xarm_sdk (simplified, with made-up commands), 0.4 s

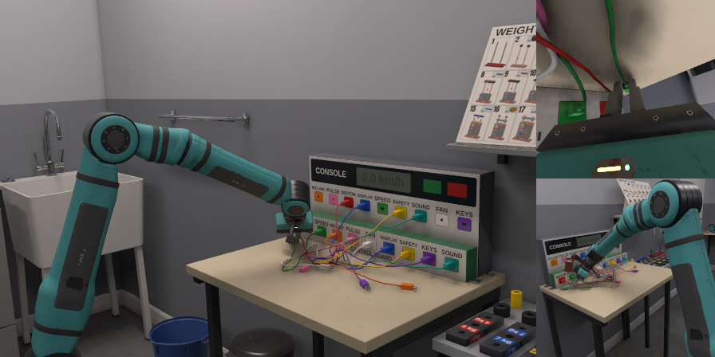R 809 174 19, 25 62 -74, -93 37 0, 13. Camera 67 -1405 531, 38 91 -18, 92 -39 -4
arm.set_servo_cartesian([809.1, 174.3, 18.7, 179.9, 41.9, -111.7])
arm.set_gripper_position(98)

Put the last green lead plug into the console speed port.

arm.set_servo_cartesian([808.7, 174.8, 16.9, 180.0, 41.9, -111.7])
arm.set_gripper_position(67)
